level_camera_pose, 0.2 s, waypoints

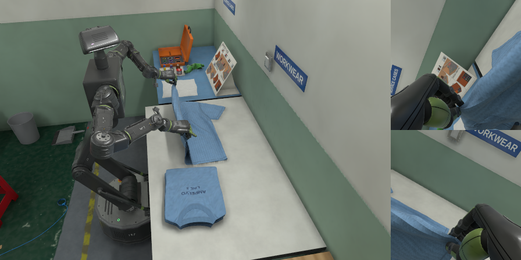R -69 952 1202, 25 93 29, 93 -31 21, 0, tips 17 31 123, 21 47 125, 3 44 124, -12 47 121, -28 88 110. L -172 986 1810, 26 85 46, -93 35 -12, 0, tips 11 -43 123, 23 -53 126, 5 -49 126, -12 -47 122, -28 -49 110. Base. Camera 1173, -1 61 79, 100 2 0
R483738550525593529593469521000t500500500i500500500m500500500r500500500l500500500 L457746702526585546407535488000t500500500i500500500m500500500r500500500l500500500 B500500500

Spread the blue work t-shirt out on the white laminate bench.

R477744549520594528594473522000t503532486i497480490m502493496l500501500 L451752702522586545406531487000t509467482i496522489m500513493r500499500
